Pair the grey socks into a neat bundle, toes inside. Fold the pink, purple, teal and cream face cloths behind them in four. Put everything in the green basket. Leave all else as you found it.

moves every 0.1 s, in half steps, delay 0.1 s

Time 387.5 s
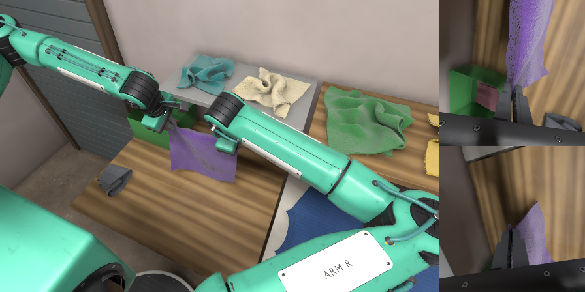C548 R510633367517591538462541417004e570586283 L460634390517591537463541417004e364565397

R473556444491500504500e503520492 L474554444491500504500e507524506
R468550433485500507500 L469550433485500507500
R465546428484500507500 L466546430484500507500
R466546430484500507500 L464546431484500507500
R467546432482500508500 L466546430484500507500
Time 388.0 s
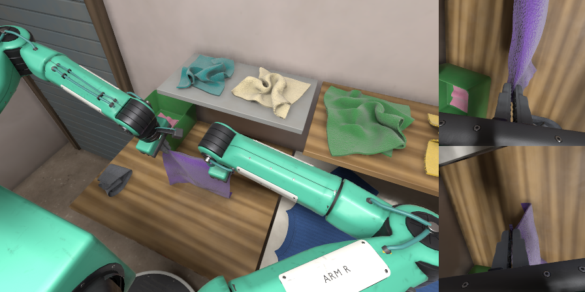C548 R504647353513594530461533414004e571592280 L454649375513595529461532414004e366572398

R466546430482500508500 L466546430482500508500e510530502
R466544430482500508500e501520493 L467544432482500508500
R466546430482500508500e498518496 L468544429482500508500
R466546430484500507500 L466546430484500507500
R467546432485500507500 L467546432485500507500
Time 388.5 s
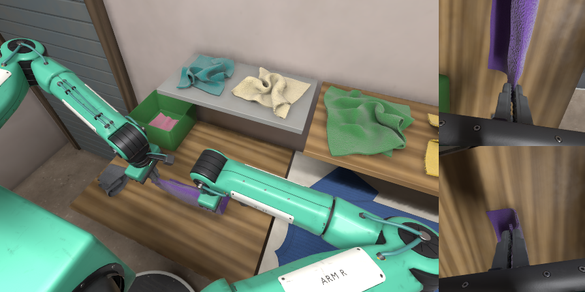C548 R495660334506599514459515410004e571598278 L445662356506599514459515410004e369581399

R468546433487500506500 L469544433485500507500
R471542441487500506500 L473540440487500506500
R476534452489500505500 L476534452489500505500
R482522466493500503500 L482524466493500503500
R488512479 L488514479495500502500
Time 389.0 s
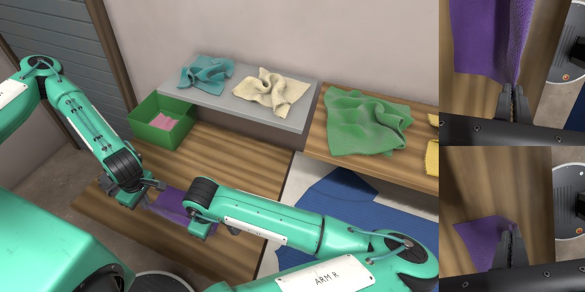C548 R488672317501600502459503409004e570607275 L438674340501600502459502409004e372592399

R495506489498500501500 L493504490
R498500495498500501500
R499498498
hold
hold
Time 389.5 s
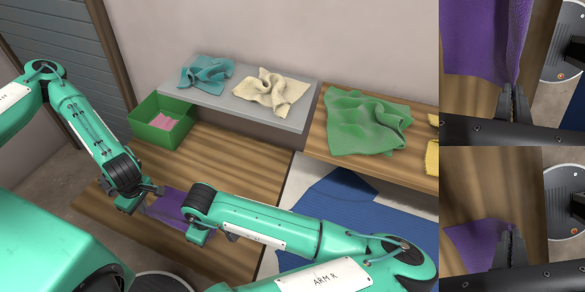C548 R487674314500600500459500409004e570608275 L436676337500600500459500409004e373594399

R497498499
R498498501 L498500501
R500498504496500502500 L499500503496500502500
R503496512495498502500 L501500506495500502500
R505494520490498502500 L504502514490498502500
R508494527486498504500 L504502518486498504500
R510494531485498507500 L505502522485498505500
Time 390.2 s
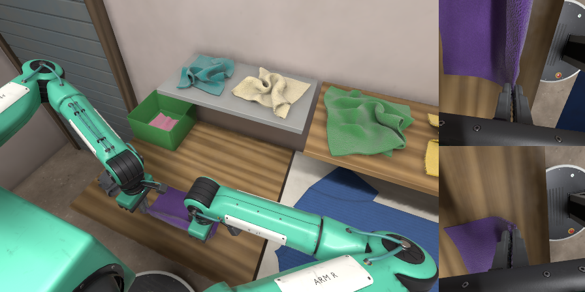C548 R488674317498600496460496409004e570607276 L437676339498600496459495409004e370595399

R510496533485498507500 L506504524485496505500
R511498534485498505500e493490527 L506506524485496505500e485502500
R511498534485498505500 L506506524485498505500
R511500534485498505500 L507506525485498507500
R513506534485498507500 L506508524485498507500
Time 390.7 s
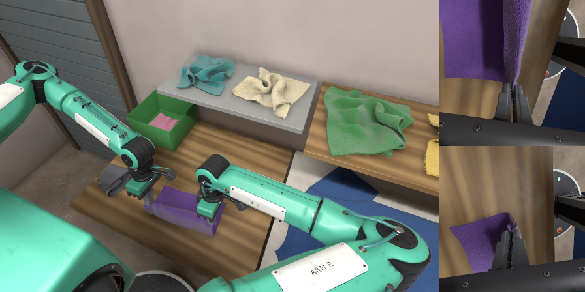C548 R491673327493598481462480410004e569605282 L439678346493598481462480410004e365596399

R511510534485498507500 L506508524485498505500
R512514532485498505500 L506510524485498505500
R510516533486496504500 L505512522485496507500
R510518531486498504500 L505514522487496506500
R511518528485498505500 L505514520485498505500
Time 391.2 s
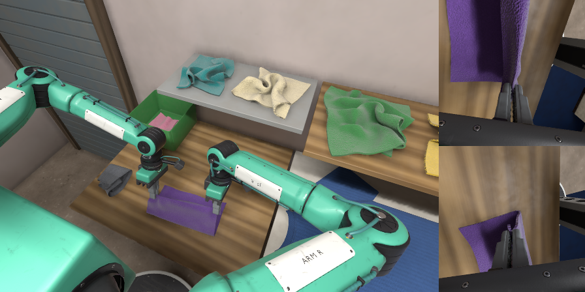C548 R494676337488594468466466413004e565607289 L441681353488594467466465413004e364600399

R511520528485498507500 L505514520485498505500
R510522526485498507500 L505516520485498507500
R509524525485496505500 L504520518485498507500
R511528524485496505500 L506522517485498507500
R508528523486498504500 L505524515485498507500
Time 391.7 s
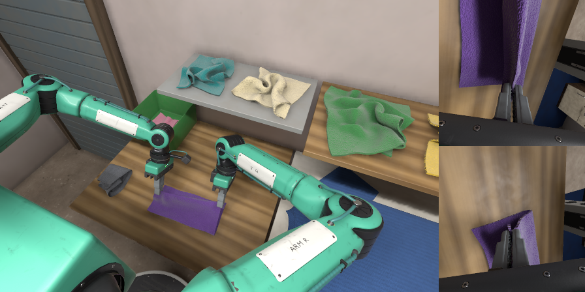C548 R497683345484587454470451418004e560612297 L443686359484587454470451418004e365606398

R506528517486498504500 L504524514486498504500
R506530513488498503500 L500524511488498503500e513520494
R504528509491498504500 L501522506491498504500
R503522507495498502500 L500518504493498503500
R502514504496500500500 L499512503
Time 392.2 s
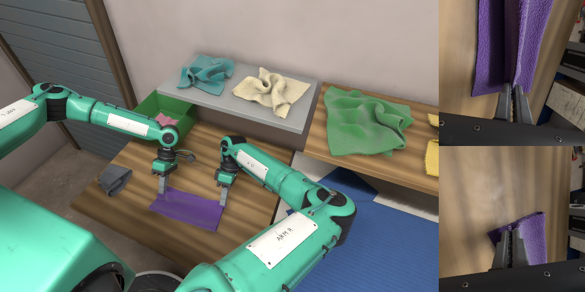C548 R499691350481580443475440424004e554617304 L444693362481580443474440424004e368612396

R501506502 L498506501498500501500
hold
hold
hold
R498496496 L499496498
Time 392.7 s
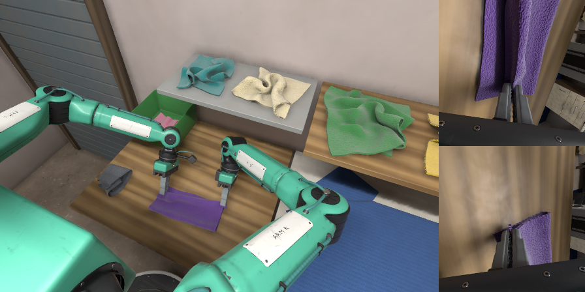C548 R500693351481579442475439425004e552618305 L444695363481579441475438425004e369614396

R497492493502500499500 L498492496503500501500
R497486488506500499500 L497486493506500499500
R495480485508500499500 L494482492508500499500
R493478479510500498500 L495476489510500498500
R492476477510498498500 L494476487510500498500
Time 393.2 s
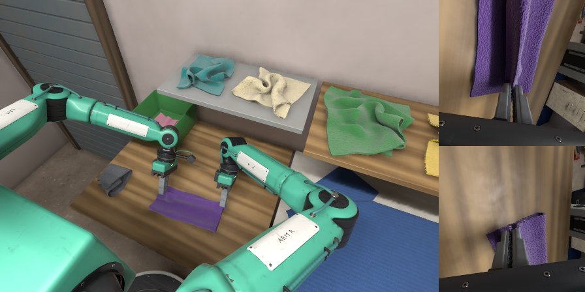C548 R499690348482582446474443422004e555617302 L444692362482582446474443422004e368612396

R492476477510498498500 L493476484510500498500
R492476477512500497500 L493476484512500497500
R494476476512500497500 L493478484512500497500
R491478475512500497500 L492478482512500497500
R491478475513500494500e516480482 L492478477514500496500e496472506
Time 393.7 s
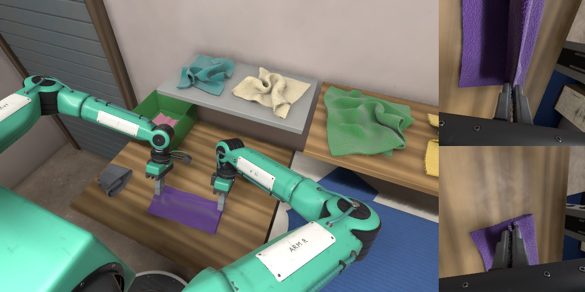C548 R497684342485588455473452416004e560613296 L443685358484588455473452417004e365606398

R491476475515500493500 L491478475515500495500
R491476475515500495500 L491476475515500495500
R490478474515500495500 L490478474515500495500
R490482474515500495500 L489484472517500494500
R489488472515500495500 L489490470517500494500
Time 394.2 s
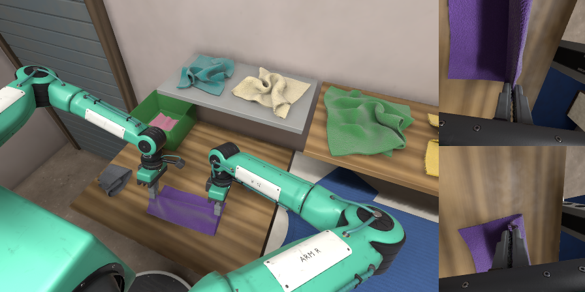C548 R495679335489594468471466411004e565608289 L441680351489594468471466411004e364599399

R488496468515500495500 L488496468515500495500
R490504467514500496500 L488504468512500497500
R493514479507500497500 L493514479507500497500
R498520496 L498520495502500499500
R501520513495500502500 L500520511495500502500
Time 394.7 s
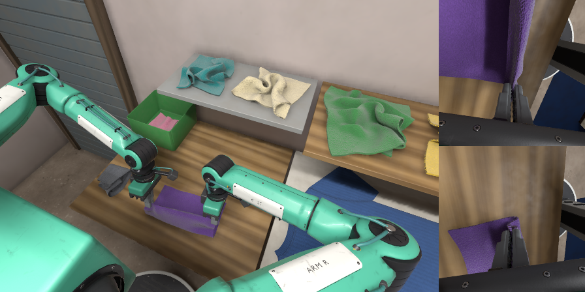C548 R493680329493597478469477408004e568608283 L439681344492597478470477408004e366597399

R505516520488500503500 L505516522488500503500
R506512524485500505500 L507512525485500505500
R508508527485500505500 L506508528485500505500e497508499
R511506528485500505500 L508506527485500505500
R510508526485500505500 L508506527483500506500
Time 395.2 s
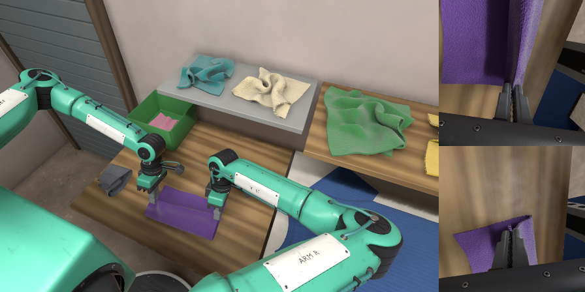C548 R495684335488593466471464411004e565611288 L440685351488593466471464411004e365601399

R509510525483500506500 L507510525483500506500
R507512525483500506500 L508512527485500505500
R506512524483500506500 L507512525485500505500
R507514521485500505500 L506514524483500506500
R507516521486500504500 L505516522485500505500
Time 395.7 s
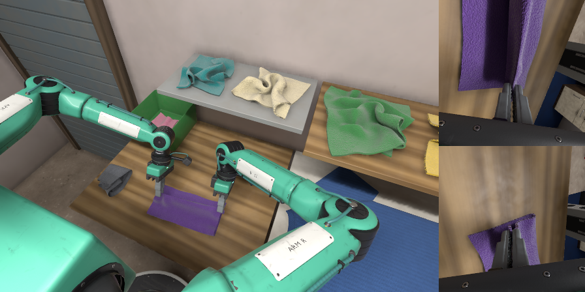C548 R497687343483586452473449418004e560614296 L443689358484586452473449418004e366606398

R507518521486500502500 L505516522486500504500
R506516517488500503500 L504518518489500505500
R504516514490500502500 L502518514491500504500
R503512507494500501500 L501512508495500502500
R502508504496498502500 L500506504496500502500
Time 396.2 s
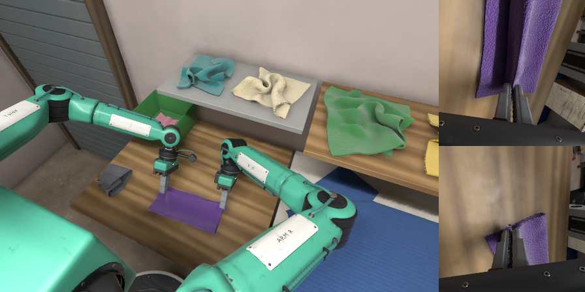C548 R499692348480579442475439425004e554618303 L445694364480579442475439425004e369613396

R500502500
L499500498
hold
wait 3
R499498498499500498510 L497498499500500500510
R499498498499500498505 L497498499500500500504
